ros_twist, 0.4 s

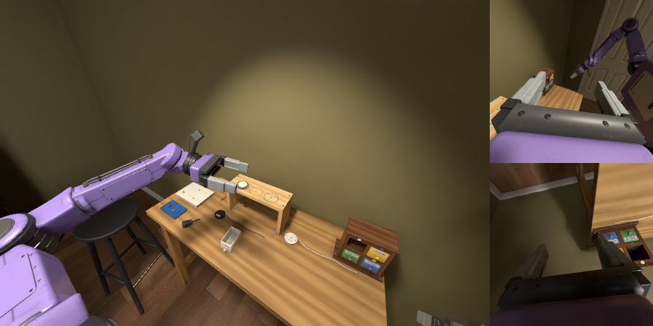R 488 -344 958, 57 -6 -82, 12 99 1, 94. L 456 227 1267, 17 -98 -12, -98 -17 0, 94. Base. Camera 130 41 1520, 78 40 -49, 45 -89 0

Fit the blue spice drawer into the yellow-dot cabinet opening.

right_twist: {linear: {x: 0.000, y: 0.000, z: 0.000}, angular: {x: 0.00, y: 0.00, z: 0.00}}
right_gripper: {position: 0.094}
left_twist: {linear: {x: 0.000, y: 0.000, z: 0.000}, angular: {x: 0.00, y: 0.00, z: 0.00}}
left_gripper: {position: 0.094}
cmd_vel: {linear: {x: 0.000, y: 0.000}, angular: {z: 0.000}}
